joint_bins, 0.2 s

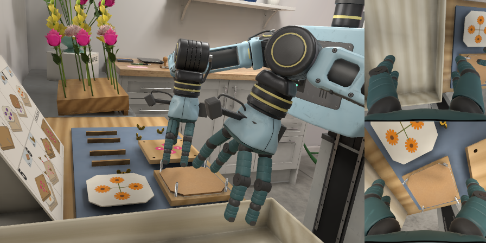R joints 72 24 -74 105 -107 97 11, 435 -20 100, 7 7 -99, -41 -91 -10, 112, tips 19 -81 122, 19 81 122, -19 81 121, -19 -81 122. L joints 57 67 -51 127 -105 88 -35, 447 224 147, 30 -12 -94, -1 -99 12, 112, tips 19 66 131, 19 -66 131, -19 -66 131, -19 66 131. Torso joints 648. Base. Camera 674 623 376, -34 -90 -28, -94 33 9

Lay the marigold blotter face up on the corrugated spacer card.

126 130 130 126 121 124 149 255 128 128 128 128 128 128 128 128 128 128 128 128 128 128 128 128 128 128 128 255 128 128 128 128 128 128 128 128 128 128 128 128 128 128 128 128
